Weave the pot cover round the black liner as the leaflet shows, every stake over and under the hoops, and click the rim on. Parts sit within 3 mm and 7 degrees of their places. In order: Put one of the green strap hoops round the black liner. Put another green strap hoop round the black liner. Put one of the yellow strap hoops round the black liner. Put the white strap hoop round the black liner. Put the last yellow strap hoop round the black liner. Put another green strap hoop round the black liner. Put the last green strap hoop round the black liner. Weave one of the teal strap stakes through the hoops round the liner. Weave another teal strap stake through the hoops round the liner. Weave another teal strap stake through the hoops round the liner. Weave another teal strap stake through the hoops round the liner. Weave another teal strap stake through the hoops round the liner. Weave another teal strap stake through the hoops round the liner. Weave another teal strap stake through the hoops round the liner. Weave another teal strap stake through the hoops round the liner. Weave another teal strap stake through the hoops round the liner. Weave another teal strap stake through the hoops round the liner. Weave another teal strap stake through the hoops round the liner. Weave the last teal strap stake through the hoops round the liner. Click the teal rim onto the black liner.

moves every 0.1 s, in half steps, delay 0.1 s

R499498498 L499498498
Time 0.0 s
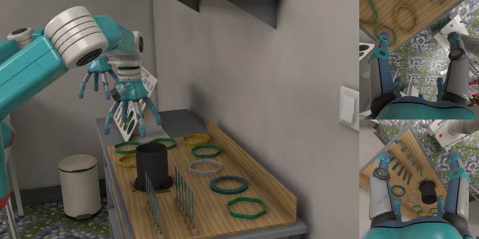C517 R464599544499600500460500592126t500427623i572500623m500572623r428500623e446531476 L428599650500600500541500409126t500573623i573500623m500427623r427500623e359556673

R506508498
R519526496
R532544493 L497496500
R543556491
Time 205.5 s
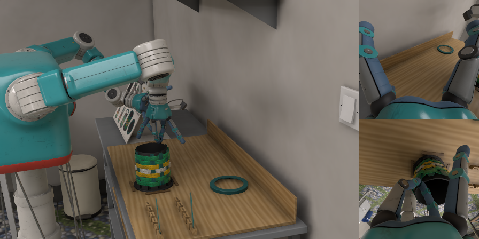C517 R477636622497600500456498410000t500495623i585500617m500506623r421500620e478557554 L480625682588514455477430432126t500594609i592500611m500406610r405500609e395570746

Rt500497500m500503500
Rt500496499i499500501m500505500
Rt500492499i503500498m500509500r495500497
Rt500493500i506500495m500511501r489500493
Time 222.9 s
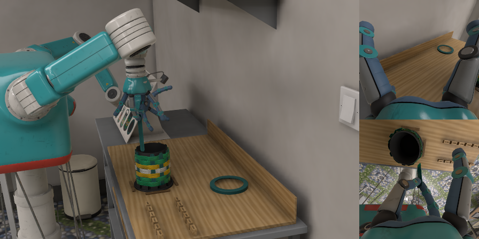C517 R464608596499600499456499410000t500496623i579500620m500506623r416500618e468536526 L479625682588514455477430432126t500594609i592500611m500406610r405500609e395570746

R506520511498502504500
R501522504e506506511
R499524498502500499500
R497528500505500496500
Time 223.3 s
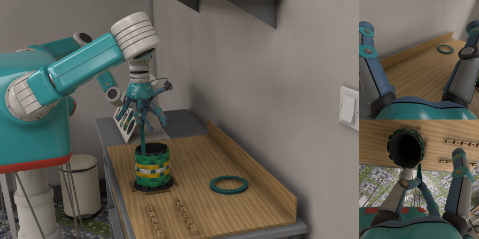C517 R465613597497600498455497411000t500496623i579500620m500506623r416500618e470538529 L480625682588514455477430432126t500594609i592500611m500406610r405500609e395570746

R497530500500500500500
R500530500497500502500
R500530500500500500500
R499530498503500498500
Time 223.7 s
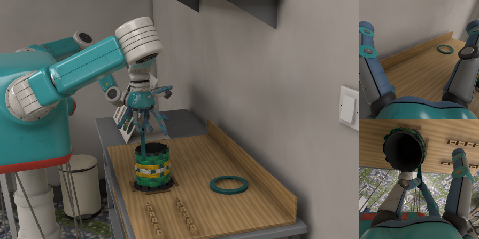C517 R465620597497600498455497411000t500496623i579500620m500506623r416500618e472541530 L480625682588514455477430432126t500594609i592500611m500406610r405500609e395570746

R497530500502500499500
R497530500497500502500
R498530501500500500500
R500530500503500498500
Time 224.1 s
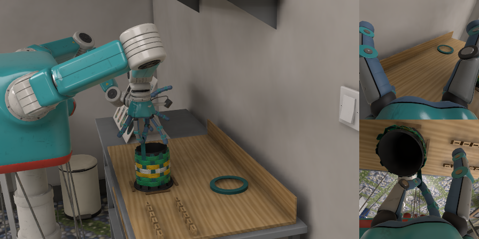C517 R465627597497600498455497411000t500496623i579500620m500506623r416500618e474544532 L480625682588514455477430432126t500594609i592500611m500406610r405500609e395570746

R499530498500500500500
R497528500497500502500e506510515
R498522501
R500514500
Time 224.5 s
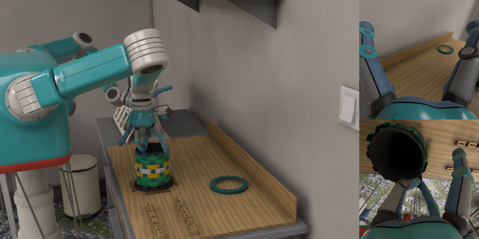C517 R465634597497600498455496411000t500496623i579500620m500506623r416500618e475548534 L480625682588514455477430432126t500594609i592500611m500406610r405500609e395570746

hold
hold
hold
hold
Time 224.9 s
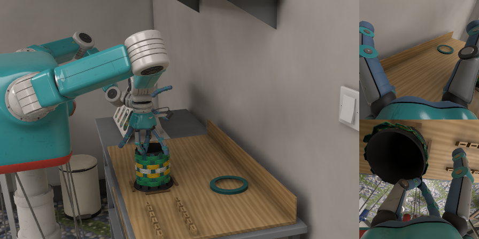C517 R465636597497600498455497411000t500496623i579500620m500506623r416500618e476549535 L480625682588514455477430432126t500594609i592500611m500406610r405500609e395570746

hold
hold
hold
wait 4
Rt500505498
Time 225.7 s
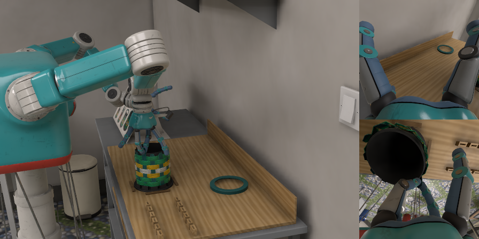C517 R465636597497600498455497411000t500496623i579500620m500506623r415500618e476549535 L480625682588514455477430432126t500594609i592500611m500406610r405500609e395570746

Rt500502499m500496498r499500499
Rt500499500m500501500r499500500
Rt500498500m500502500
Rt500497500m500503500r499500499
Rt500495500m500504500
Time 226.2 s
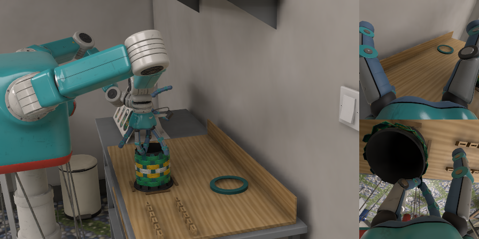C517 R465636597497600498455496411000t500495623i579500620m500508623r416500618e476549535 L480625682588514455477430432126t500594609i592500611m500406610r405500609e395570746

Rt500489500i506500496m500508499r495500497
Rt500488501i510500494m500506500r492500494
Rt500493500i513500491r491500493
Ri511500493r493500494
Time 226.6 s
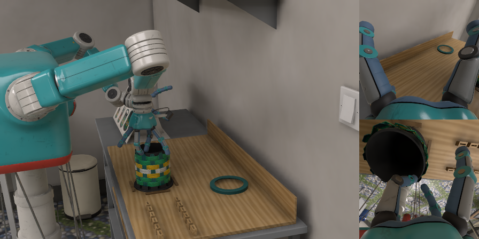C517 R465636597497600498455496411016t500485623i585500616m500514623r411500614e476549535 L480625682588514455477430432126t500594609i592500611m500406610r405500609e395570746

Rt500501500i507500495r495500496
Ri505500496r497500497
Rr498500498
Ri503500498
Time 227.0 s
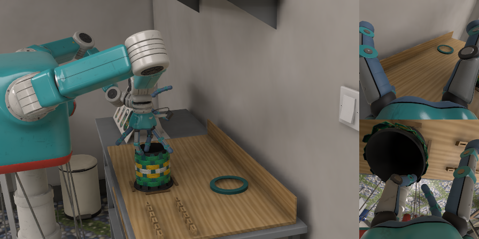C517 R465636597497600498455496411017t500485623i594500611m500515623r405500609e476549535 L480625682588514455477430432126t500594609i592500611m500406610r405500609e395570746

Ri502500498
Ri503500497
R499482498i501500499
R502460499i501500499
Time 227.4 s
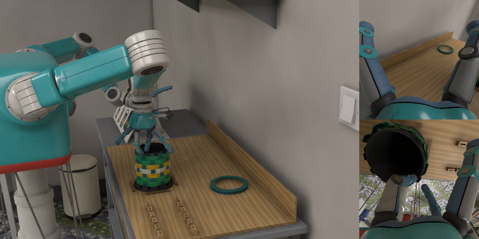C517 R465635597497600498455496411017t500485623i596500609m500515623r404500608e476549535 L480625682588514455477430432126t500594609i592500611m500406610r405500609e395570746

R528464501
R566484506500502497500
R593502508502504499500
R604510510500504500500
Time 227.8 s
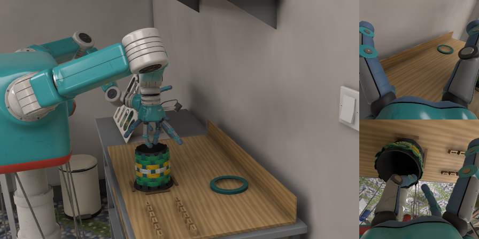C517 R475630598498600498455497411017t500485623i596500608m500515623r404500608e475547532 L480625682588514455477430432126t500594609i592500611m500406610r405500609e395570746

R606512512
R604514510500504497500e511524524
R602520507502504496500
R600528501503504498500
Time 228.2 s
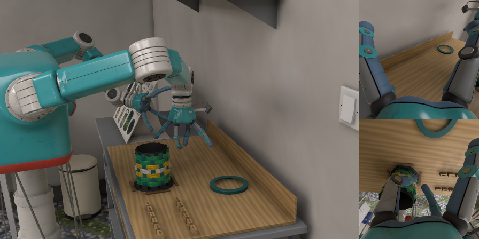C517 R499634600498600498452497412017t500485623i596500608m500515623r404500608e477553536 L480625682588514455477430432126t500594609i592500611m500406610r405500609e395570746

R596538496502504499500
R591548492500506497500
R584552490502506496500
R579554489502506496500
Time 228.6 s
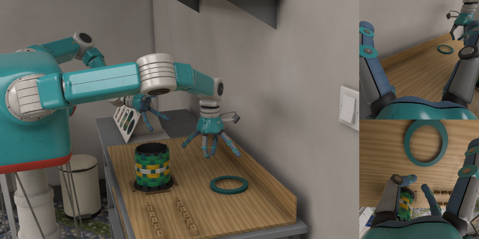C517 R520644598498600499449498414017t500485623i596500608m500515623r404500608e480564543 L480625682588514455477430432126t500594609i592500611m500406610r405500609e395570746

R558550492
R531540495500502497500
R513522498
R503506498
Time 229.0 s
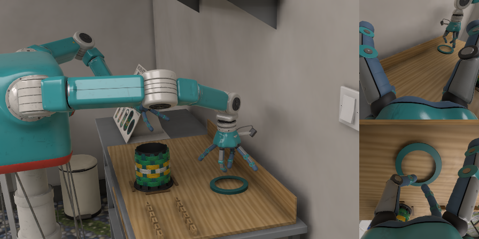C517 R531654596499600500447499415017t500485623i596500608m500515623r404500608e481575550 L480625682588514455477430432126t500594609i592500611m500406610r405500609e395570746

hold
hold
hold
Rt500492503i501500499m500508503r499500499
Rt500465506i504500497m500535506r496500497
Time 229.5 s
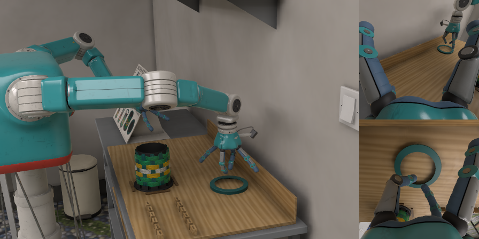C517 R531655596500600500447500415019t500484623i596500608m500516624r404500608e481576550 L480625682588514455477430432126t500594609i592500611m500406610r405500609e395570746

Rt500436496i507500493m500565495r493500493
Rt500427481i508500492m500577478r492500492
Rt500444473m500563469r494500493
Rt500467475
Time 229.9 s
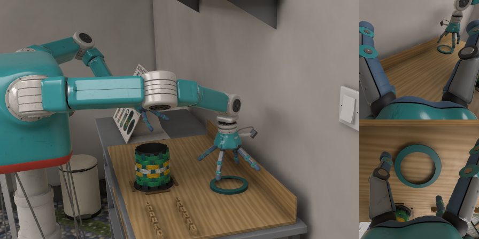C517 R531655596500600500447500415126t500410613i603500602m500590614r397500601e481576550 L480625682588514455477430432126t500594609i592500611m500406610r405500609e395570746

hold
hold
Rt500496495
Rt500496496i502500498
hold
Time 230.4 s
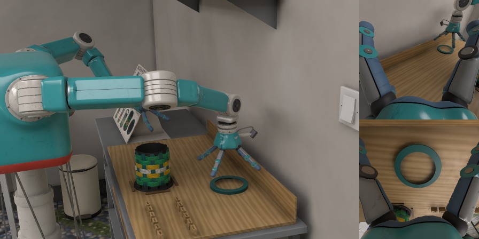C517 R531655596500600500447500415126t500399603i604500601m500604600r397500602e481576550 L480625682588514455477430432126t500594609i592500611m500406610r405500609e395570746

Rt500495495
hold
R498498501t500501501i496500504m500496504r501500501
R500506503t500512510i488500511m500488511r510500508
R501516502t500512510i489500510m500489510r509500508
R501520502t500508505i494500504m500494504r507500505
R501520502i500500499m500500499r501500500
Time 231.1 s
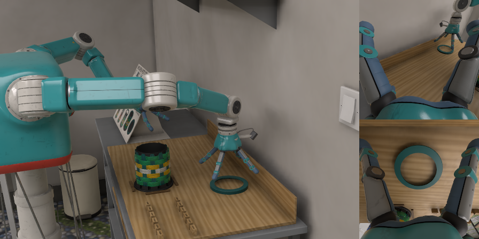C517 R531658597500600500447500415126t500412615i592500612m500592612r407500612e481579552 L480625682588514455477430432126t500594609i592500611m500406610r405500609e395570746

R500520503t500496494i503500496r498500497
R500516500t500505503i515500486m500514486r486500486
R500508500t500512509
hold
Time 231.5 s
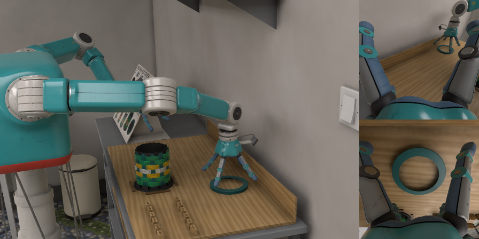C517 R532662597500600500447500415126t500409610i592500612m500592613r408500613e480581553 L480625682588514455477430432126t500594609i592500611m500406610r405500609e395570746

Rt500501500i500500499m500505495r495500495
Rt500506502i489500510m500494506r507500506
Rt500504503i496500504m500497503r503500503
Rt500503502i495500503m500491507r510500507
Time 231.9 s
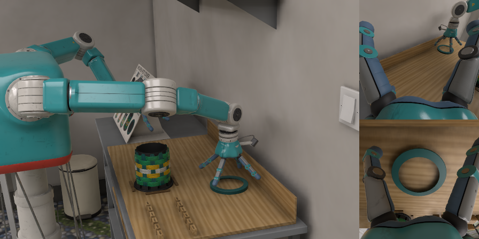C517 R532662597500600500447500415126t500417616i598500607m500600604r400500605e480582553 L480625682588514455477430432126t500594609i592500611m500406610r405500609e395570746

Rt500501502i500500499m500494504r510500507
Ri500500499m500497502r510500507
Rt500501501i502500497m500501498r511500507
Ri505500495m500504496
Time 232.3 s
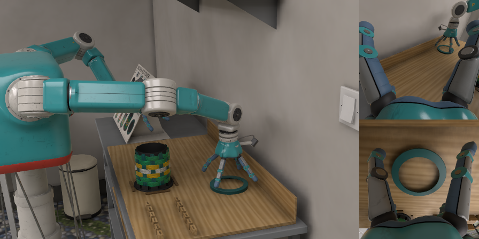C517 R532662597500600500447500415126t500421620i590500614m500590614r411500613e480582553 L480625682588514455477430432126t500594609i592500611m500406610r405500609e395570746

Ri515500486r508500505
Rt500502501i511500490m500512489
Rt500511504i499500501m500502499r518500507
Rt500500499i499500500m500509491r502500501
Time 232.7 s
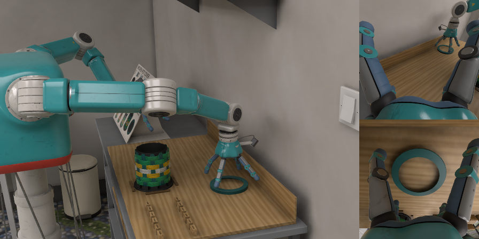C517 R532662597500600500447500415126t500422621i600500605m500593611r420500619e480582553 L480625682588514455477430432126t500594609i592500611m500406610r405500609e395570746

Rt500498499i491500507m500497501
Ri495500502m500495502
Rt500497499i499500500m500490507
Ri499500498m500489507
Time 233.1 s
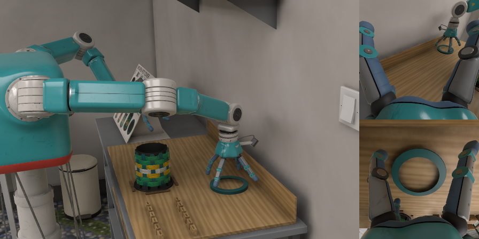C517 R532662597500600500447500415126t500423620i592500613m500593611r423500620e480582553 L480625682588514455477430432126t500594609i592500611m500406610r405500609e395570746

Ri493500504m500490507
Ri490500506
Ri489500508m500494504
Rt500507503i491500505m500488505r513500505
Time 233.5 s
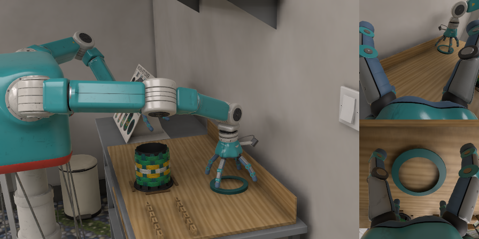C517 R532662597500600500447500415126t500422620i586500615m500582618r422500620e480582553 L480625682588514455477430432126t500594609i592500611m500406610r405500609e395570746

Rt500500499i498500501m500498501r499500500
Rt500502501i493500503m500493503r505500502
Rt500496499i499500501m500504499r494500498
Rm500503499r496500498
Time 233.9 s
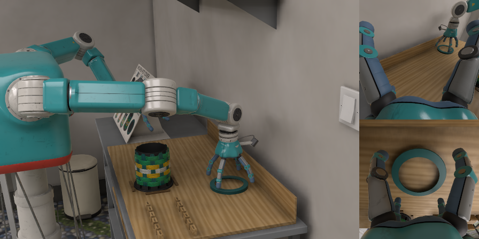C517 R532662597500600500447500415126t500424621i578500620m500575622r426500622e480582553 L480625682588514455477430432126t500594609i592500611m500406610r405500609e395570746

Rt500498499
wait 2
R497510500
R497524500
R497526500
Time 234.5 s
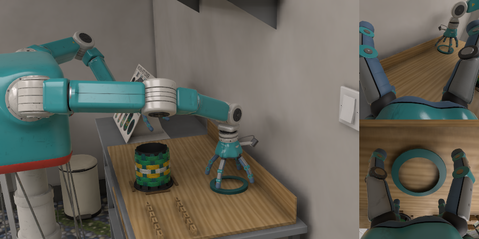C517 R532663597500600500447500415126t500422620i578500620m500578620r422500620e480582554 L480625682588514455477430432126t500594609i592500611m500406610r405500609e395570746

R500520500
R500510500
hold
hold
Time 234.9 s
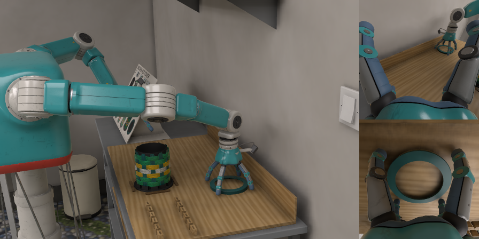C517 R532668597500600500447500415126t500422620i578500620m500578620r422500620e480586555 L480625682588514455477430432126t500594609i592500611m500406610r405500609e395570746

hold
Rt500510503i492500503m500490503r508500503
Rt500513503i488500503m500486503r512500503
hold
Rt500505501i489500501m500489501r510500501
Rt500496500i487500500m500499500r507500501
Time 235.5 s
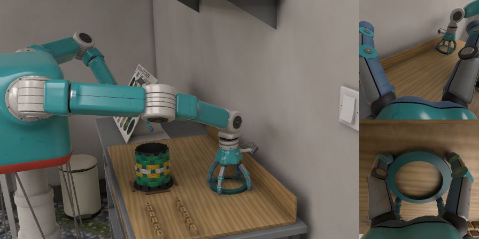C517 R532668597500600500447500415122t500432623i568500623m500568623r431500623e480586555 L480625682588514455477430432126t500594609i592500611m500406610r405500609e395570746

Ri491500503m500490503r511500503
Rt500510504i474500504m500472504r529500504
Rt500524505i455500500m500453499r548500500
R497498500t500528504i449500497m500449496r552500497
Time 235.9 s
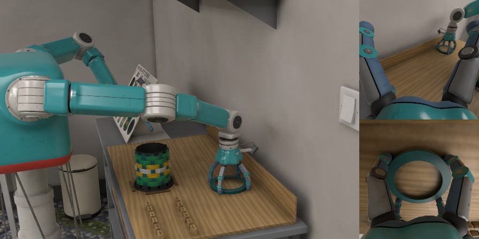C517 R532668597500600500447500415121t500430623i566500623m500565623r433500623e480586555 L480625682588514455477430432126t500594609i592500611m500406610r405500609e395570746

Ri450500496m500451495r552500496
R497488500i451500496m500452495
R496466501
R484442502
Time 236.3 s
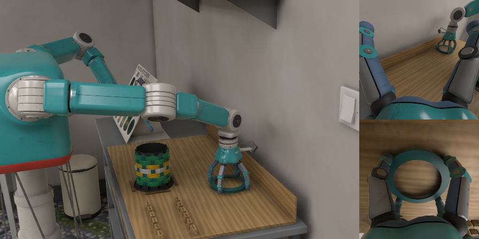C517 R531666597500600500447500415118t500431624i564500624m500562624r434500623e480585555 L480625682588514455477430432126t500594609i592500611m500406610r405500609e395570746

R462428506
R444422509
R436418510
R431418511e493428468
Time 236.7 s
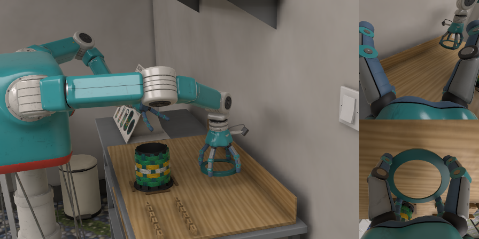C517 R523651599500600500447500415118t500431624i564500624m500562624r434500623e481573547 L480625682588514455477430432126t500594609i592500611m500406610r405500609e395570746

R431418511e489426476
R430422509e488438477
R427430512
R422446513i452499496m499453495r553499496
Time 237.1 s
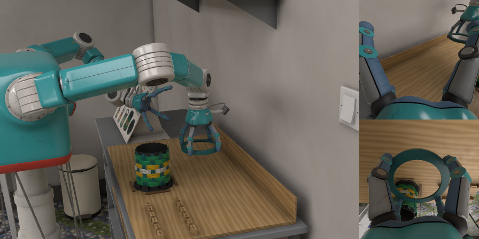C517 R508634602500600500447500415118t500431624i564500624m500562624r434500623e479557541 L480625682588514455477430432126t500594609i592500611m500406610r405500609e395570746

R418460513
R411478514i452499496m499453495r553499496
R405494516i452499496m499453495r553499496
R405506516i452499496m498453495r553499496
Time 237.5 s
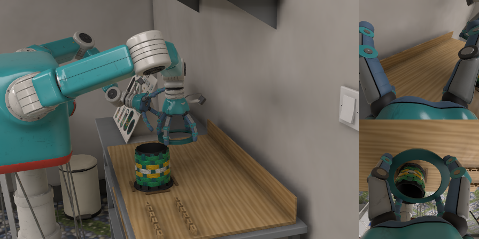C517 R489627605500600500447500415118t500431624i564500624m500562624r434500623e476549538 L480625682588514455477430432126t500594609i592500611m500406610r405500609e395570746

R407510516i452499496m498453495r553499496e496486525
R425514513i452498496m498453495r553499496
R455520506i452498496m498453495r553498496
R480518503i452498496m498453495r553498496
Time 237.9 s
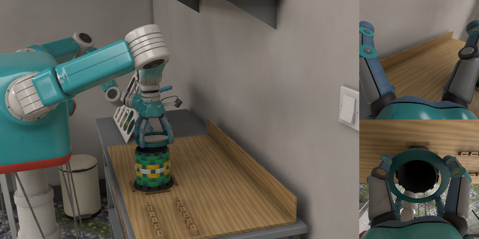C517 R472630609500600500447500415118t500431624i564500624m500562624r434500623e476546543 L480625682588514455477430432126t500594609i592500611m500406610r405500609e395570746

Ri452498496m498453495r553498496
Ri452498496m498453495r553498496
Ri452498496m498453495r553498496
Rt499527503i452498496m498453495r553498496
R498504497t499527503i452498496m497453495r553498496
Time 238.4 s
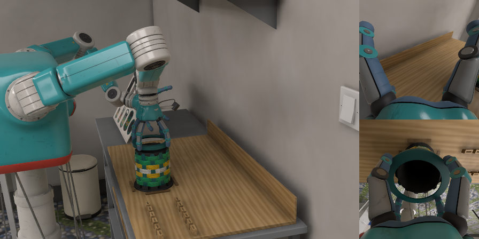C517 R470632609500600500447500415118t500431624i564500624m500562624r434500623e476547544 L480625682588514455477430432126t500594609i592500611m500406610r405500609e395570746

R494514495500500497500t499527503i452498496m497453495r553498496
R492518493t499527503i452498496m497453495r553498496
R496516495502500499500t499527503i452497496m497453495r553498496
R499514498t499527503i452497496m497453495r553497496
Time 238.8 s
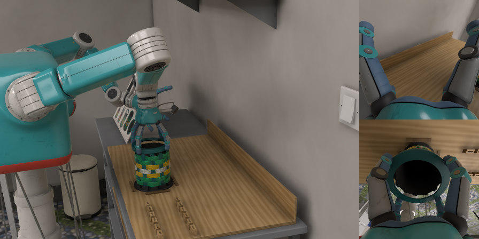C517 R470635608501600500447501415118t500431624i564500624m500562624r434500623e477549544 L480625682588514455477430432126t500594609i592500611m500406610r405500609e395570746

R499514498t499527503i452497496m497453495r554497495
R496518498t499527503i452497496m497453495r553497495
R498522497t499527504i452497496m497453495r553497496
R498526497t499527504i452497496m497454495r553497496
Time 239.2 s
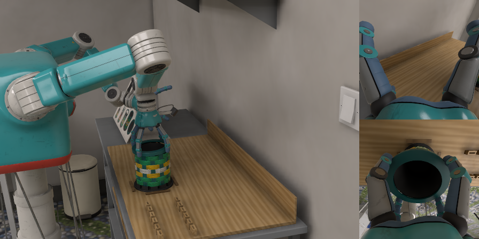C517 R470637609503600501447503415118t500431623i564500624m500562624r434500623e477550544 L479625682588514455477430432126t500594609i592500611m500406610r405500609e395570746

R499528498i451500496m500452495r551500497
R498530497
hold
hold
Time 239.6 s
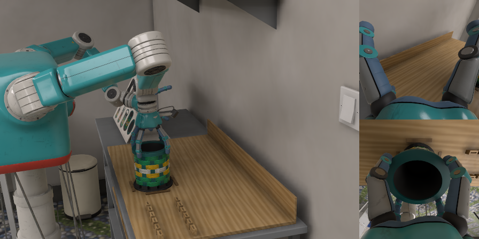C517 R470638609501600501447502415118t500431623i564500624m500562624r434500623e477551545 L479625682588514455477430432126t500594609i592500611m500406610r405500609e395570746

R498516497
R498504497
R498496497
R498490497
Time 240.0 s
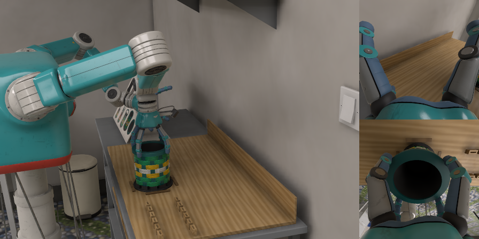C517 R470638608501600501447501415118t500431623i563500624m500562624r434500623e477551544 L480625682588514455477430432126t500594609i592500611m500406610r405500609e395570746

R499490498
hold
R498492501
hold
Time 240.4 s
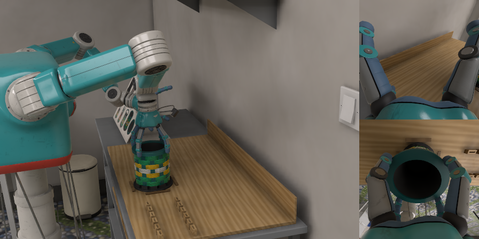C517 R470637608501600501447501415118t500430623i563500624m500561624r434500623e477550544 L480625682588514455477430432126t500594609i592500611m500406610r405500609e395570746

hold
hold
R497498500
R497502500
R497502500
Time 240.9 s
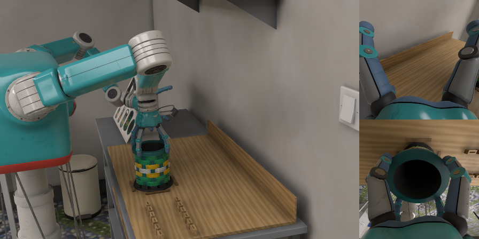C517 R470638608501600501447501415118t500430623i563500624m500561624r434500623e477550544 L480625682588514455477430432126t500594609i592500611m500406610r405500609e395570746

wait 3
Rt500521504i463500500m500464499r540500501
Rt500507502i487500502m500488502r513500503
Rt500499500i501500500m500501500r499500500
Rt500498500i502500500m500502500r498500500
Rt500497500i503500500m500503500r497500500
